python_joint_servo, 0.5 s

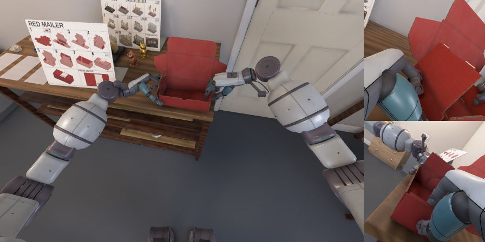R joints 60 40 -30 99 96 -68 -55, 695 -123 827, 6 37 -93, 13 92 37, 0, tips 22 46 152, 24 72 154, 9 56 79. L joints 48 37 -24 97 96 -44 12, 727 107 824, -13 -89 -43, -98 19 -10, 86, tips 26 16 151, 30 -47 85, 10 -134 153. Torso joints 406. Base. Camera 216 2 1344, 54 2 -84, 3 -100 0
right.servo_j([1.052, 0.694, -0.526, 1.721, 1.673, -1.188, -0.963])
right.gripper.move(0.000)
right.move_thumb(0.022, 0.046, 0.152)
right.move_index(0.024, 0.072, 0.154)
right.move_middle(0.009, 0.056, 0.079)
left.servo_j([0.841, 0.649, -0.413, 1.696, 1.675, -0.773, 0.213])
left.gripper.move(0.086)
left.move_thumb(0.026, 0.016, 0.151)
left.move_index(0.030, -0.047, 0.085)
left.move_middle(0.010, -0.134, 0.153)
torso.move(0.406)
base.move(0.000, 0.000, 0.000)

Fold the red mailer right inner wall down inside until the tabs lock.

right.servo_j([1.052, 0.694, -0.525, 1.721, 1.673, -1.187, -0.963])
right.move_thumb(0.022, 0.052, 0.150)
right.move_index(0.025, 0.065, 0.152)
right.move_middle(0.009, 0.055, 0.079)
left.servo_j([0.841, 0.648, -0.413, 1.696, 1.678, -0.775, 0.211])
left.gripper.move(0.085)
left.move_thumb(0.026, 0.014, 0.151)
left.move_index(0.030, -0.049, 0.087)
left.move_middle(0.010, -0.132, 0.153)
